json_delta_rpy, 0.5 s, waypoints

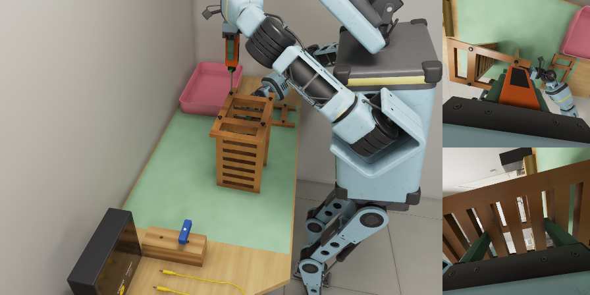R 398 -55 170, -4 100 -1, 0 -1 -100, 102. L 468 -48 475, 0 2 -100, 10 -100 -2, 42. Base. Camera 163 1034 992, 23 -73 -64, -95 -30 0

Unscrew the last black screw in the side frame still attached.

{"right": {"position": {"x": -0.3, "y": 0.2, "z": -0.1}, "rotation": {"roll": 0.3, "pitch": -0.1, "yaw": 0.1}, "grip": 0.60}, "left": {"position": {"x": 0.4, "y": -1.1, "z": -6.1}, "rotation": {"roll": 0.0, "pitch": 0.2, "yaw": 0.0}, "grip": 0.29}, "base": {"forward": -0.1, "left": -0.1, "turn_left": 0.0}}
